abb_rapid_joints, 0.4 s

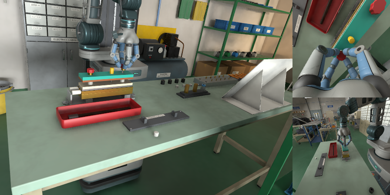R joints 81 -93 1 112 0 67 -160, 395 -97 160, -1 0 -100, -99 14 1, 23, tips 0 -20 156, 20 0 157, 0 22 157, -22 0 157. Torso joints 529. Base. Camera 1212 -486 404, -77 50 -40, 49 86 14
MoveAbsJ [80.9,-92.9,0.9,112.4,-0.4,67.1,-159.5], vmax, fine, tool0;
g_MoveTo 23.2;
Set_thumb [0.0,-19.9,156.3];
Set_index [20.2,0.0,156.8];
Set_middle [0.0,22.3,156.6];
Set_ring [-21.9,0.0,156.7];
Set_torso [528.8];
Set_base [0.0,0.0,0.0];

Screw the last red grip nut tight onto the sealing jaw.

MoveAbsJ [81.0,-93.3,0.8,113.1,0.2,66.1,-159.8], vmax, fine, tool0;
g_MoveTo 8.8;
Set_thumb [0.0,-7.7,150.3];
Set_index [-0.4,0.0,145.1];
Set_middle [0.0,1.5,145.7];
Set_ring [-1.6,0.0,145.8];
Set_base [0.1,0.0,0.0];
